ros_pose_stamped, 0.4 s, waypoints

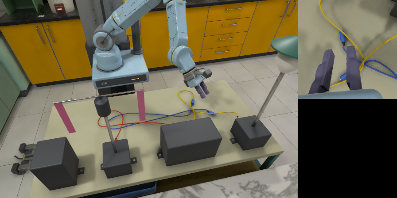R 518 386 103, 55 42 -72, 60 -80 0, 22. Base. Camera 1054 58 631, -72 12 -68, 20 98 -3
pose: {position: {x: 0.5182, y: 0.3859, z: 0.1030}, orientation: {x: -0.879, y: -0.296, z: -0.354, w: 0.118}}
gripper: {position: 0.0220}
base: {forward: 0.0000, left: 0.0000, turn_left: 0.000}

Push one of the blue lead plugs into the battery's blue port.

pose: {position: {x: 0.5200, y: 0.4002, z: 0.0304}, orientation: {x: -0.878, y: -0.300, z: -0.353, w: 0.120}}
